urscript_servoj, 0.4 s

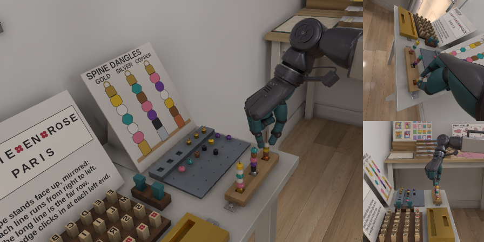R joints -9 94 110 33 -81 -66, 637 197 863, -5 -2 -100, 27 96 -4, 0, tips 15 37 122, 16 64 122, 7 33 71, -7 29 65, -17 31 57. Torso joints 528. Base. Camera 186 635 1300, 76 -39 -51, -51 -85 -11
servoj([-0.1528, 1.6365, 0.110, 0.5721, -1.4208, -1.1552])
rq_move(255)
set_thumb([0.015, 0.037, 0.122])
set_index([0.016, 0.064, 0.122])
set_middle([0.007, 0.033, 0.071])
set_ring([-0.007, 0.029, 0.065])
set_little([-0.017, 0.031, 0.057])
set_torso([0.528])
set_base([0.000, 0.000, 0.0000])

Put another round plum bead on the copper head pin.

servoj([-0.1528, 1.6691, 0.113, 0.5697, -1.4481, -1.1374])
rq_move(220)
set_thumb([0.015, 0.025, 0.122])
set_index([0.015, 0.074, 0.123])
set_middle([0.007, 0.035, 0.078])
set_ring([-0.008, 0.030, 0.072])
set_little([-0.017, 0.031, 0.065])
set_base([0.000, 0.000, -0.0002])
